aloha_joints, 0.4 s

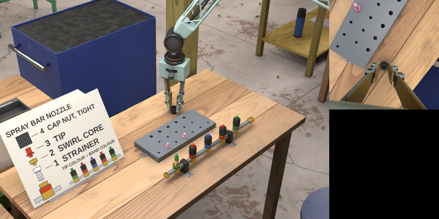R joints 7 60 85 0 35 -78, 911 -113 40, 0 0 -100, 95 -32 0, 29. Torso joints 249. Base. Camera 890 1667 1248, 3 -82 -57, -100 -4 0
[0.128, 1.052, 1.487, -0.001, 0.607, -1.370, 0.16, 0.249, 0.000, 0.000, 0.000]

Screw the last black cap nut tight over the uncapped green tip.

[0.126, 1.035, 1.491, -0.001, 0.621, -1.369, 0.11, 0.249, 0.000, 0.000, 0.000]
